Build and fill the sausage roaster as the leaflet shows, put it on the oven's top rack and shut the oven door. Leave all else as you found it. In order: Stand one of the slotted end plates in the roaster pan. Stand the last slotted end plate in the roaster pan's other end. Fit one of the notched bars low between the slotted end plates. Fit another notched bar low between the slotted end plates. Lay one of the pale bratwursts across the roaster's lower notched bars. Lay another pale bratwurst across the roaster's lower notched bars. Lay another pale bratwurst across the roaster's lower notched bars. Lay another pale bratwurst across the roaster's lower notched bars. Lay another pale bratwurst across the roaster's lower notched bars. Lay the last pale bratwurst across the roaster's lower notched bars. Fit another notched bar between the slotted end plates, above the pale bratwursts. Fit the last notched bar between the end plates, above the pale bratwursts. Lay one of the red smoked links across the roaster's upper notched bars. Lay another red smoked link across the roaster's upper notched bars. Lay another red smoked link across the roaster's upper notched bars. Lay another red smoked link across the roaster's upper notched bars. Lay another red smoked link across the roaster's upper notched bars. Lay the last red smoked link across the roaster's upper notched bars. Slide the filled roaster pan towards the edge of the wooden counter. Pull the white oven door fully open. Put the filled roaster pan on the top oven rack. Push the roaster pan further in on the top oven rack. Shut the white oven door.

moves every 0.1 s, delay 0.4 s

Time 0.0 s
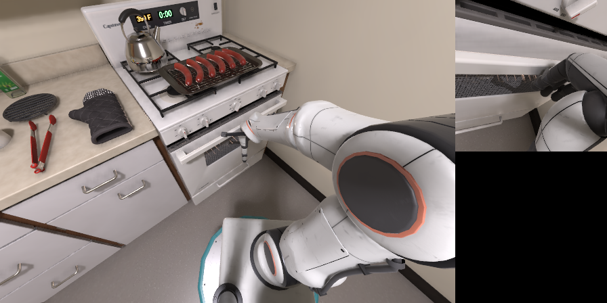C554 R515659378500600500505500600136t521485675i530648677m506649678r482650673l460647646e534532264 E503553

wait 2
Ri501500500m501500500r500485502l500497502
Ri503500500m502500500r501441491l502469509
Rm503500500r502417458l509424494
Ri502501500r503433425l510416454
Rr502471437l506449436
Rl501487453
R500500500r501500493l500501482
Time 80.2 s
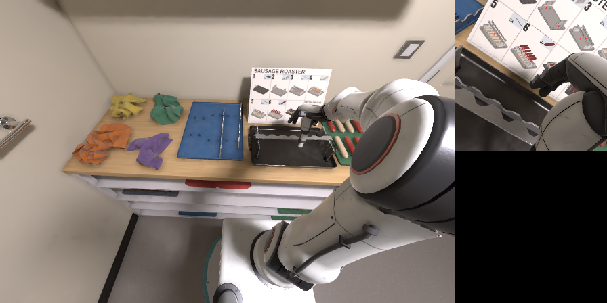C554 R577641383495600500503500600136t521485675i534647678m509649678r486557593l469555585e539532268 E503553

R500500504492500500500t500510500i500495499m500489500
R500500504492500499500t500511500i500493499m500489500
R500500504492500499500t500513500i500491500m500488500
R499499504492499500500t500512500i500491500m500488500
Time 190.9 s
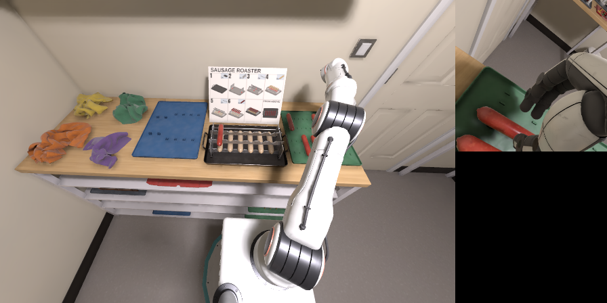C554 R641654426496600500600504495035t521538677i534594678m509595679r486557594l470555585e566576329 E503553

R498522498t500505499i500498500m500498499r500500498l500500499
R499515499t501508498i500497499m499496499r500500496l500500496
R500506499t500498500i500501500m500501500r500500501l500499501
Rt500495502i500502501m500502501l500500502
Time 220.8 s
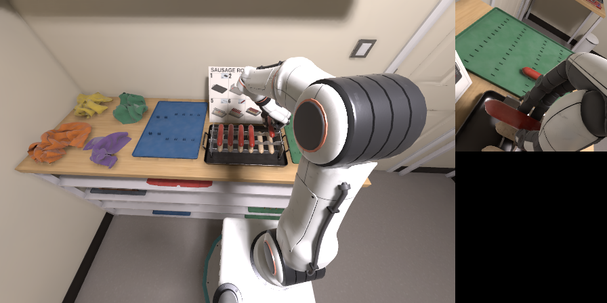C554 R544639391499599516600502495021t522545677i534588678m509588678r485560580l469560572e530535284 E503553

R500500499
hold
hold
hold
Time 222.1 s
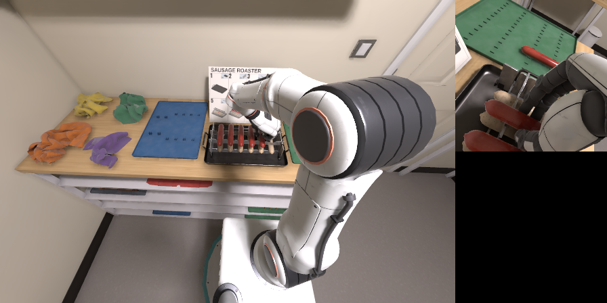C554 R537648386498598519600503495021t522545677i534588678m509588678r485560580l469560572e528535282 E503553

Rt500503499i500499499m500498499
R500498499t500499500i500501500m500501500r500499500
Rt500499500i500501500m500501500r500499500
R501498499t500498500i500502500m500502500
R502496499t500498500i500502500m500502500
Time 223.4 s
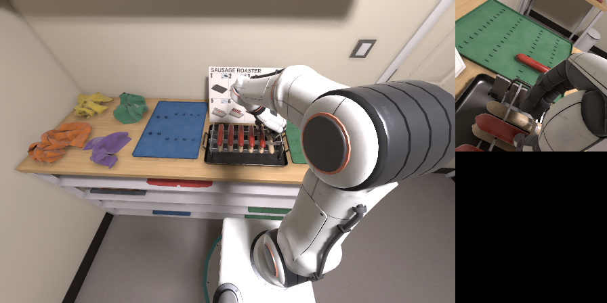C554 R546640385498599516600502495035t521538677i534594678m509595678r486557586l469557577e531534278 E503553

R548513500496500496500r500500503l500500501
R546518500496500497500r500500503
R546521500496501497500
R544521500496501496500
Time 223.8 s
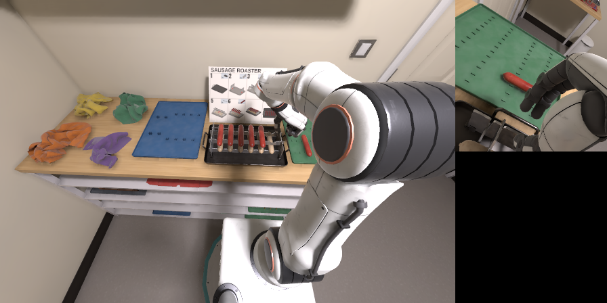C554 R568641384501600510600500495035t521538677i534594678m509595678r486557590l470555583e535534281 E503553

R536517500497500497500
R528514499498500497500
R515507499
R504502499
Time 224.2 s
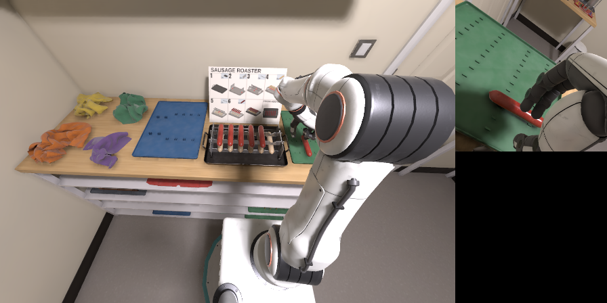C554 R589649384504600502600496495035t521538677i534594678m509595678r486557593l469555584e540537290 E503553

hold
hold
hold
hold
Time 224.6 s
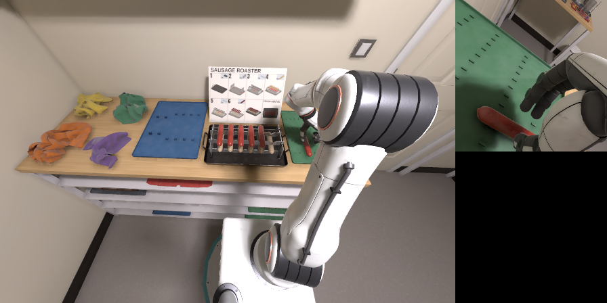C554 R599654384506600499600494495035t521538677i534594678m509595678r486557594l469555584e542539294 E503553

hold
R499500500
hold
hold
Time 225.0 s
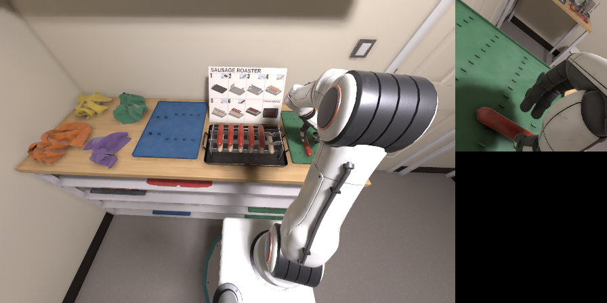C554 R599654384507600500600493495035t521538677i534594678m509595678r486557594l469555584e542539294 E503553

hold
R500510497t500503500i500499500m500498500
R500521496t501507499i500497500m499496499r500500498l501500499
R500524497t500502500i500499500m500498500r500501500l501500500
R500520499i500499500r500500501
R500510499l500500501
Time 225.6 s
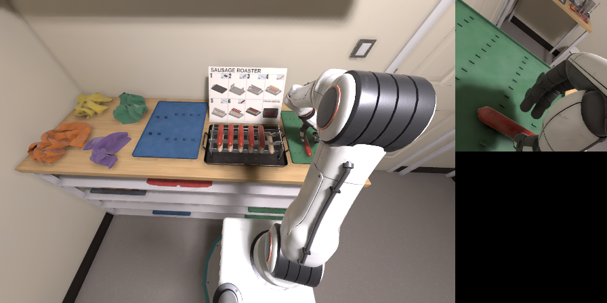C554 R599654384507600500600493495035t521538677i534594678m509595678r486557594l469555584e542539295 E503553

hold
Rt500499500
R500500499
Rt500502500i500497500m500496500
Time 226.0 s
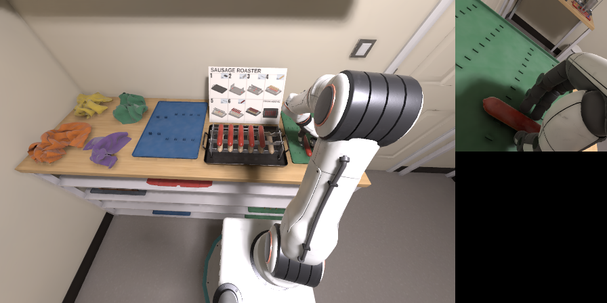C554 R599664383507600499600493495030t521542677i534593678m509593678r486557594l470555584e543541298 E503553

R500500500t500504500i500495500m500494500
Rt500504500i500495500m500494500
R500500500t500505500i500498500m500499499
R500500501t500503499i500498499m499497498r500500499l500500499
Rt501508498i499496499m499495498r500501497l500501497
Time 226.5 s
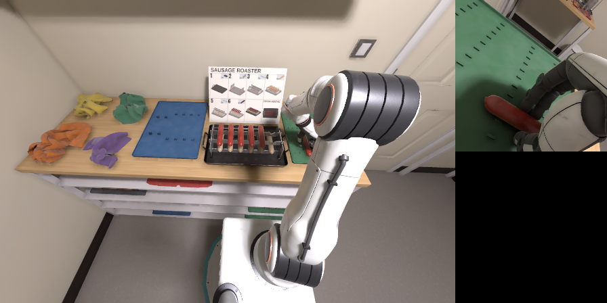C554 R599664383507600500600493495027t522542677i534591678m509591678r486557594l470555585e543541299 E503553

R500500501t501512496i499494498m499493497r500500496l501501496
R500500501m500493498r500500496l501501496
R500497500t501512497i499494498m500493498r500500496l501501496
R499484498r500500496l501501497
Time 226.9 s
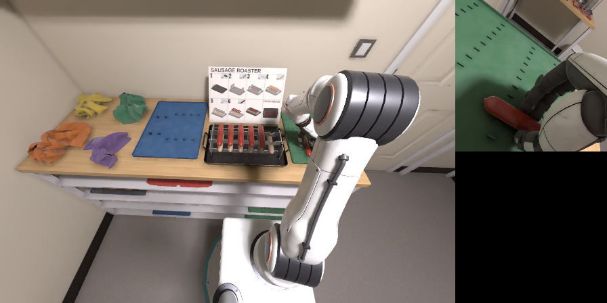C554 R599664384507600500600493495023t521544677i534588678m509588678r486557593l469556584e543541299 E503553

R495471496r500501496l501501497
R481466497r499501496l500501497
R466468499
R457470500500500499500r499501496l500501497
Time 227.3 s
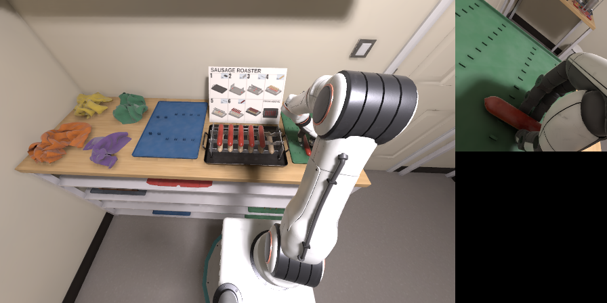C554 R599662384507600500600493495021t521545676i534587678m509587678r486557587l470557578e543541297 E503553

R453473500
R451476501499500499500l500501497
R450480501r500502498
R448486501
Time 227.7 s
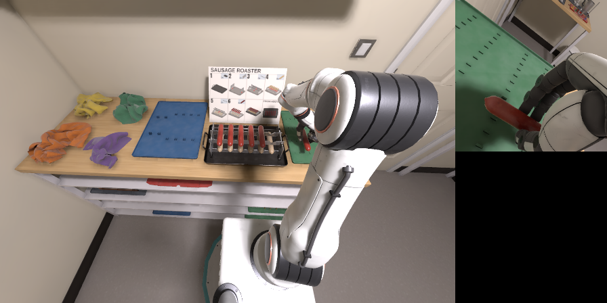C554 R586648384508600501600492495021t521545676i533587678m509587678r486558583l469559575e538537289 E503553

R449494501499500500500
R457501501
R469505501
R484504500
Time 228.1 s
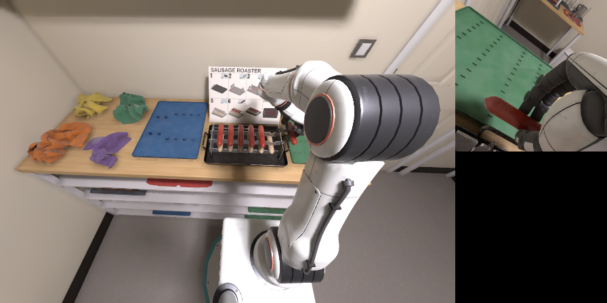C554 R564639384510599500599490495021t521545676i533587678m509587678r486560580l469560572e532536287 E503553

hold
hold
R501499499
R500500499
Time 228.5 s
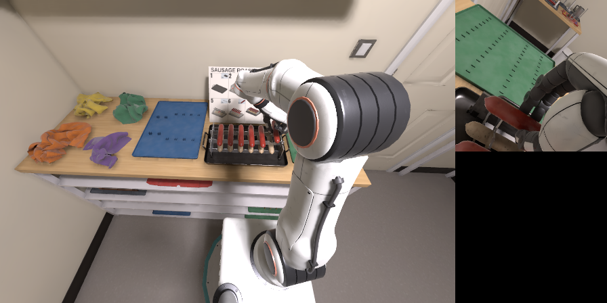C554 R550640385511599500599489495021t521545676i533587678m509587678r486560580l469560572e528537289 E503553

R501508499
R502515498500499500500
R502516498
R501513499
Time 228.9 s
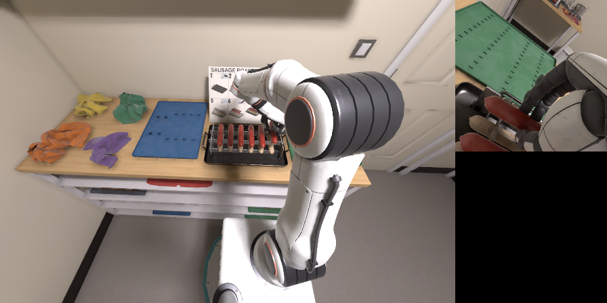C554 R549640385510599499599490495021t521545676i533587678m509587678r486560580l469560572e528537289 E503553

R500506499
R500501499
hold
hold
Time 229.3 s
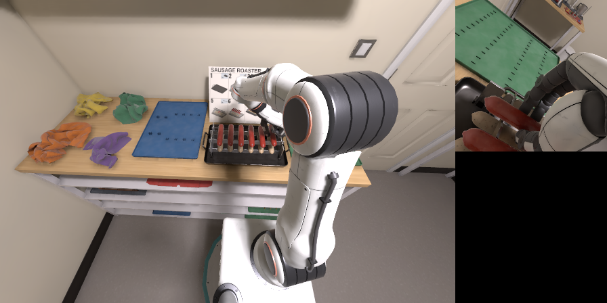C554 R550647385510599499599490496021t521545676i533587678m509587678r486560580l469560572e528538292 E503553

hold
R501499499
R502499499
hold
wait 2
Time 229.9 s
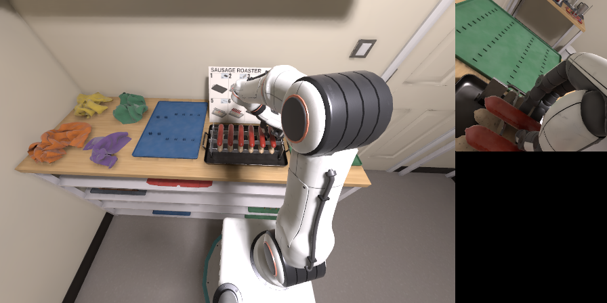C554 R550648385510599499599490496021t521545676i533587678m509587678r486560580l469560572e528538292 E503553

R500498499t501506499i500497500m500497499
Rt500501500i500499500m500499500
R501498499t500499500i500501500m500501500
R501498499t500499500i500502500m500502500
R501497499t500499500i500503500m500502500
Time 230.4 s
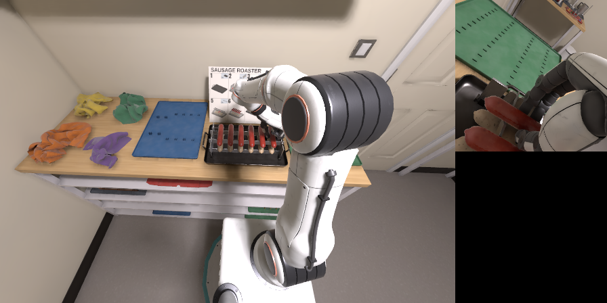C554 R550647385510599499599490496022t521544677i534588678m509588678r486560580l469560572e528538292 E503553

R500496499t500498500i500503500m500503500
R499489499t500492500i500508500m500509500r500500504l501498504
R499482499r500498505l500498504
R500480499i500505500r500496506l501497508
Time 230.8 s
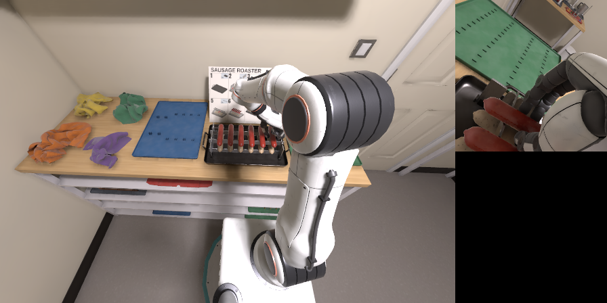C554 R550647385510599499599490496026t521542677i534590678m509590679r486560580l469560572e528538292 E503553

R500483499i500502500r500498508l500499505
R500490499l500500504
Rm500500499r500501505l501500502
Rr500500503l501500502
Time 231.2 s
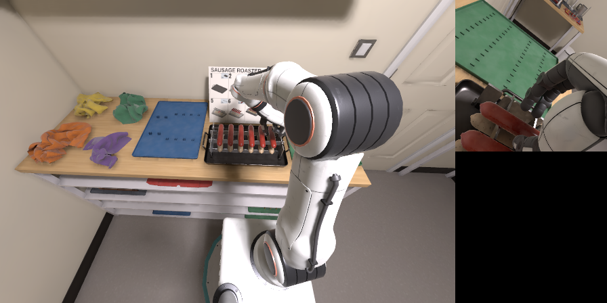C554 R550640385510599500599490496042t521535677i534598678m509598679r486557586l469556579e528537289 E503553

Rl501500502
Rl500500502 B500499500
Rr500500501l500499502 B496492500
B490478499
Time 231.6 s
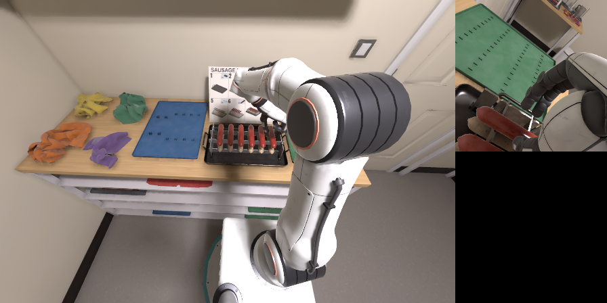C554 R550638385510599499599490496042t521535677i534598678m509598678r486557592l470556582e529537288 E503553

Rl501499501 B484464499
B481456499
B481456499
B483460499
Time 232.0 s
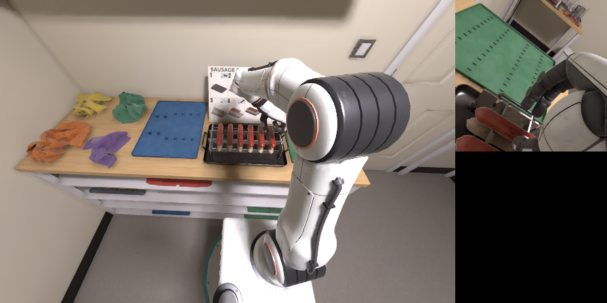C554 R550638385511599499599489496042t521535677i534598678m509598678r486557594l469556584e528537289 E503553

B488473499
B494487499
hold
hold
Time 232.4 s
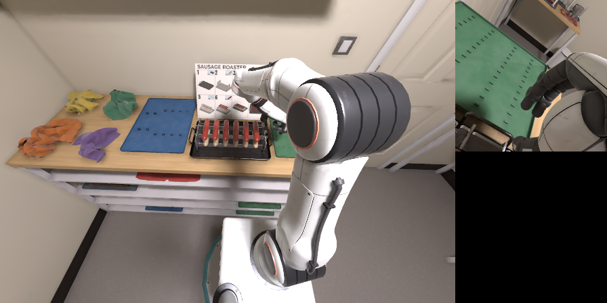C554 R549638385510599499599490496043t521535677i534598678m509598678r486557594l470555585e528537289 E503553

hold
hold
R486500494502499500500
R469501489504497501500
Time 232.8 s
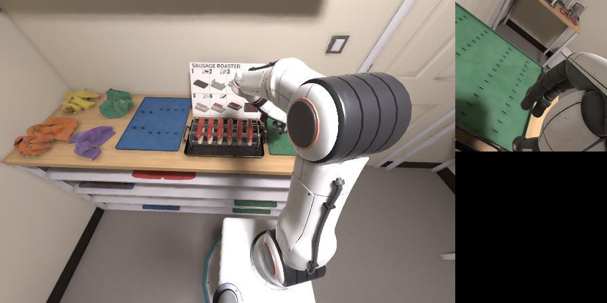C554 R550638385510599499599490496043t521535677i534598678m509598678r486557594l470555585e529537288 E503553

R459501486505496501500
R455502486505496501500
R453503485505495501500
R452503485505495501500
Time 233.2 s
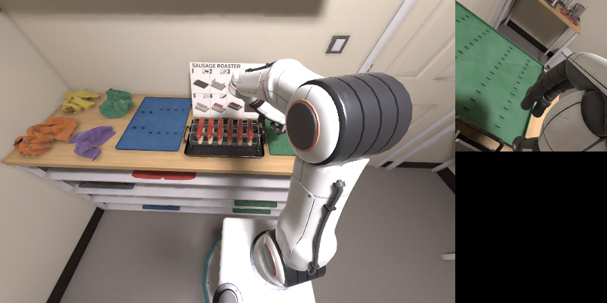C554 R543638383510599502599490498043t521535677i534598678m509598678r486557594l470555585e527536285 E503553

R453502485506496502500
R453502485506496502500
R453502485505495502500
R455505486504495502500
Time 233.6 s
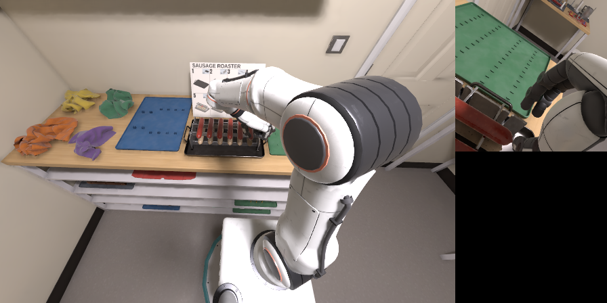C554 R522640378509599512599490504043t521535677i534598678m509598678r486557594l470555585e524535280 E503553

R458513488504496503500
R464521490504496502500
R478526495
R493526500
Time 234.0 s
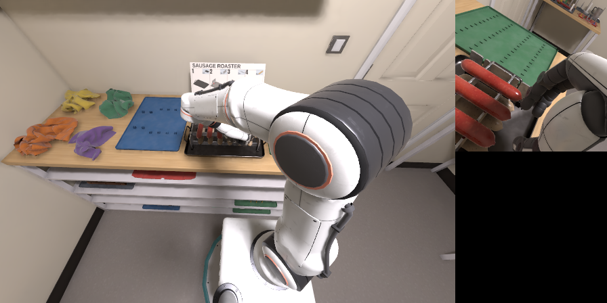C554 R501641372507598521599490509043t521535677i534598678m509598678r486557594l470555585e520535278 E503553

R500516502500499502500
hold
hold
hold
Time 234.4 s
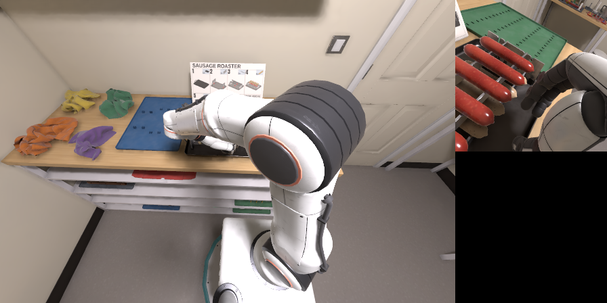C554 R491652370506597525599491512043t521535677i534598678m509598678r486557594l470555585e514537282 E503553

R500512501
R499524503500501501500
R500526503
R501520501
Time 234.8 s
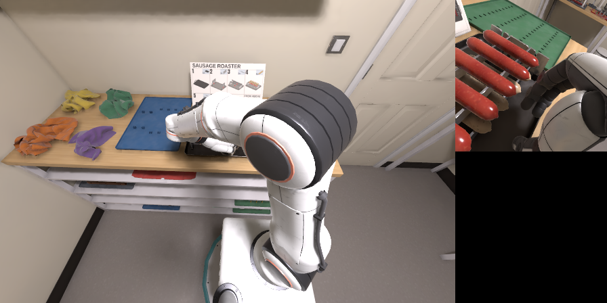C554 R490653370505597525599492513043t521535677i534598678m509598678r486557594l470555585e514537282 E503553

R502511499
R501503499
Rt500499500
hold
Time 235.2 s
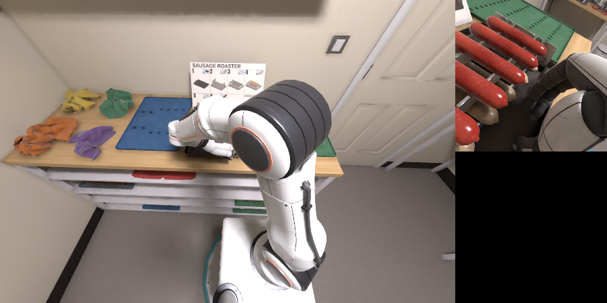C554 R490664371504597525599493512042t521535677i534598678m509598678r486557594l470555585e509540287 E503553

R501501498
R501500493
R501500487t499498500
R500500479
R500500471t496498500
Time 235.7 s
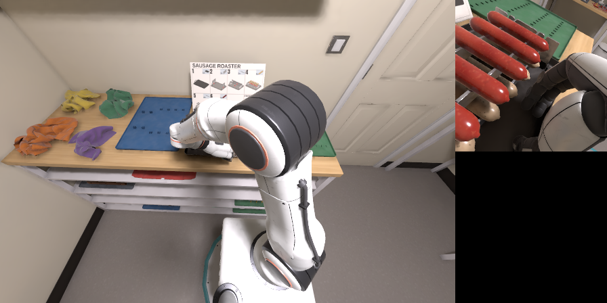C554 R490664371504597525599493512042t522535677i534598678m509598678r486557594l470555585e509540287 E503553

R499500467t495497500
R499500468t494497500
R500500469
R500500469t493497500m499500500
